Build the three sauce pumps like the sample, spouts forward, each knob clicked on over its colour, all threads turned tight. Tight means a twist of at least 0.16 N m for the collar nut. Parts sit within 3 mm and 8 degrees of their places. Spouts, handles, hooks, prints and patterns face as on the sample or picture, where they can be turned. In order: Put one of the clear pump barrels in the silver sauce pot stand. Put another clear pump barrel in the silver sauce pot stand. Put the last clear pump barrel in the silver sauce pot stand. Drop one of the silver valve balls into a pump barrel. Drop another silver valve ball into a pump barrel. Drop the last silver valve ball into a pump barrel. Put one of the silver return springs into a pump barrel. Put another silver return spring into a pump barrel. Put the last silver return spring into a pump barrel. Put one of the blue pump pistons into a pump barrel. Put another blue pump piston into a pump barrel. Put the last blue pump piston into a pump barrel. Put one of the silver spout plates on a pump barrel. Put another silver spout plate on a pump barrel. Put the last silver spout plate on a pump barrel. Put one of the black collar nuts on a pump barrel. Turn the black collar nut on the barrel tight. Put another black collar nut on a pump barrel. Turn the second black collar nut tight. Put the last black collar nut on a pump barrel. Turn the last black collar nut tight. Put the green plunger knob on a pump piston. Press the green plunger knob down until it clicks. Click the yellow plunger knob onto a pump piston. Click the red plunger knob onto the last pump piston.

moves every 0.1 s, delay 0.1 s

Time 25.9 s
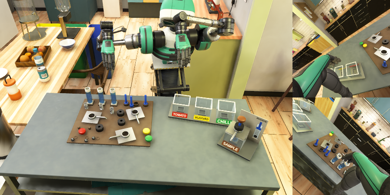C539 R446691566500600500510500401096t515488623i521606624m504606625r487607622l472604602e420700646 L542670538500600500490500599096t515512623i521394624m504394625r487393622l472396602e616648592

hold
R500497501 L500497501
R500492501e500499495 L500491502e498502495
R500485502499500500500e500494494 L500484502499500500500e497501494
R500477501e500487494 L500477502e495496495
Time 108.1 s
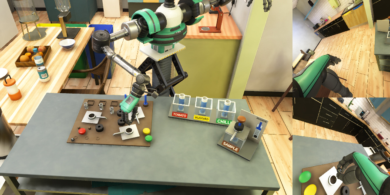C539 R480714467500600500427499432008t515536624i525562626m506556625r490543556l478542551e438645543 L669630623500600500435500576096t515512623i521394624m504394625r487393622l472396602e639640702

R559494516501499500500m500498499
R558494517501498500500e527516478
R558494518i498493498
R558493518
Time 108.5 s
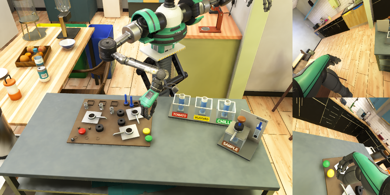C539 R501712473499600500428500431009t515535624i524562625m506556624r489543556l478542551e447652535 L669630623500600500435500576096t515512623i521394624m504394625r487393622l472396602e639640702

R557495520500499500500
R556494521
R556494522500499500500
R556494523500499500500e545508485
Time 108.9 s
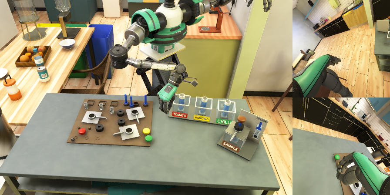C539 R527709482499600500429499430009t515535624i524562625m506556624r489543556l478542551e462659527 L669630623500600500435500576096t515512623i521394624m504394625r487393622l472396602e639640702

R556495524e545496486
R555494525500499500500e547484487
R554494526500499500500e548480490
R554494527t501511497i498491498e551480494
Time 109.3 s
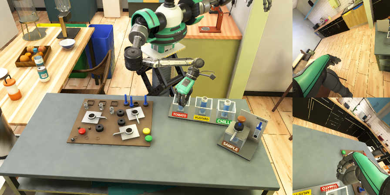C539 R550707492499600500430499429009t515535624i524562625m506556624r489543556l478542551e481659521 L669630623500600500435500576096t515512623i521394624m504394625r487393622l472396602e639639702

R554496528500499499500t502512496i498490497e552483498
R552498527t502513496m500497499e550485502
R544501524501499500500e544487505
R535502520e537486507
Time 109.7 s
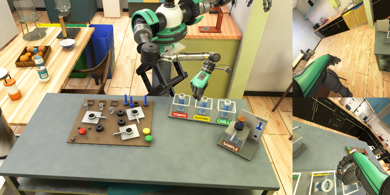C539 R571706503499600499430499428008t516536624i524562626m506556624r489543556l478542551e502651520 L669630623500600500435500576096t515512623i521394624m504394625r487393622l472396602e639640702

R521506512m500498499e524490506
R509508506e510494503
R501507501t501509498i499492497m500499500e503496501
R500504500e500496500
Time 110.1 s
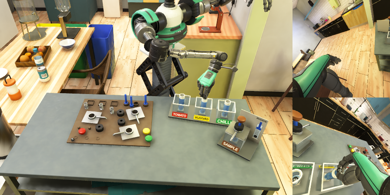C539 R579708508499600500431499428008t516536624i524562626m506556625r489543556l478542551e514647522 L669630623500600499435500576096t515512623i521394624m504394625r487393622l472396602e639639702

Re499495500
Re500495500
hold
hold
